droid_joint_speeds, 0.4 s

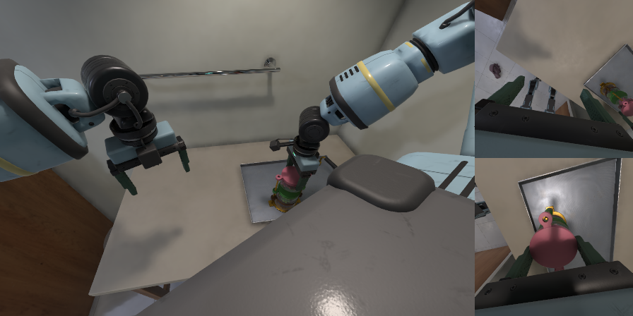R joints -15 130 -5 127 100 -38 -24, 332 -402 947, 0 0 -100, 91 -41 0, 80. L joints 112 8 -84 90 -84 96 -97, 431 -32 1092, 0 0 -100, 0 -100 0, 110. Torso joints 483. Base. Camera 126 -44 1407, 59 -38 -71, -54 -84 0

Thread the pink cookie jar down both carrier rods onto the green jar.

[-0.21, 0.03, 0.03, -0.04, -0.15, 0.14, 0.13, 0.36, 0.01, 0.00, 0.00, 0.01, 0.00, 0.00, 0.01, 0.00, -0.002, 0.000, 0.000, 0.000]
